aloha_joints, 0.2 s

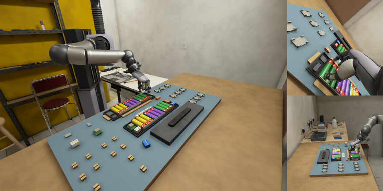R joints 87 106 83 136 -132 -72 77, 369 -364 61, 0 0 -100, 78 -63 0, 28, tips 13 12 105, 13 68 106, 5 36 62, -8 33 55. Torso joints 755. Base. Camera 420 -1004 350, -8 90 -44, 100 7 -4
[1.526, 1.844, 1.453, 2.373, -2.309, -1.260, 1.351, 0.34, 0.013, 0.012, 0.105, 0.013, 0.068, 0.106, 0.005, 0.036, 0.062, -0.008, 0.033, 0.055, 0.755, 0.000, 0.000, 0.000]

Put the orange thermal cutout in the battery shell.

[1.547, 1.877, 1.492, 2.320, -2.178, -1.114, 1.037, 0.28, 0.013, 0.015, 0.105, 0.013, 0.064, 0.106, 0.005, 0.036, 0.062, -0.008, 0.033, 0.055, 0.755, 0.000, 0.000, 0.000]
